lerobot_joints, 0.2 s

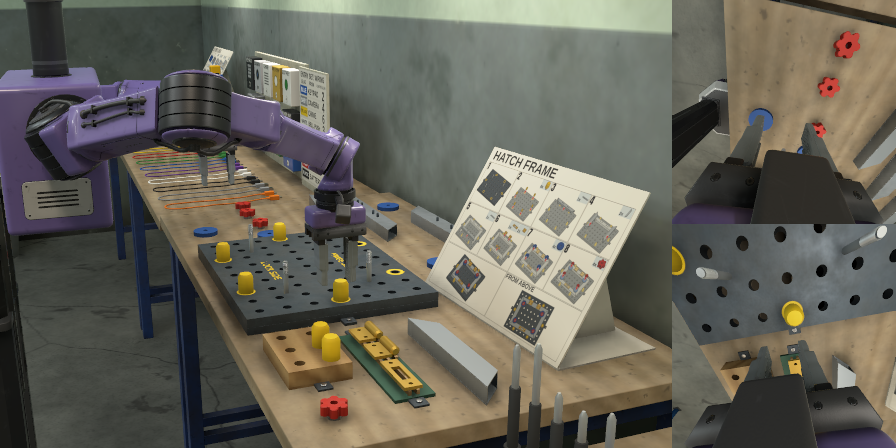R joints 118 56 48 107 -57 -82 -25, 488 -279 913, 0 0 -100, 100 4 0, 40. L joints 148 95 31 119 50 111 -99, 400 416 940, 0 0 -100, 100 2 0, 55. Torso joints 752. Base. Camera 98 -1551 1384, 28 92 -27, 95 -30 -1
{"right_j1.pos": 118.4, "right_j2.pos": 55.9, "right_j3.pos": 48.1, "right_j4.pos": 106.9, "right_j5.pos": -56.5, "right_j6.pos": -81.6, "right_j7.pos": -25.4, "right_grip.pos": 43, "left_j1.pos": 148.2, "left_j2.pos": 95.1, "left_j3.pos": 30.7, "left_j4.pos": 118.8, "left_j5.pos": 49.6, "left_j6.pos": 111.0, "left_j7.pos": -98.6, "left_grip.pos": 59, "t1.pos": 752.4, "forward.pos": 0.0, "left.pos": 0.0, "turn_left.pos": 0.0}

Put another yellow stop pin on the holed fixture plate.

{"right_j1.pos": 123.0, "right_j2.pos": 73.3, "right_j3.pos": 45.1, "right_j4.pos": 112.8, "right_j5.pos": -60.6, "right_j6.pos": -89.0, "right_j7.pos": -30.6, "right_grip.pos": 43, "left_j1.pos": 148.1, "left_j2.pos": 95.1, "left_j3.pos": 30.6, "left_j4.pos": 118.8, "left_j5.pos": 49.6, "left_j6.pos": 110.8, "left_j7.pos": -98.5, "left_grip.pos": 59, "t1.pos": 753.9, "forward.pos": 0.0, "left.pos": 0.0, "turn_left.pos": 0.0}
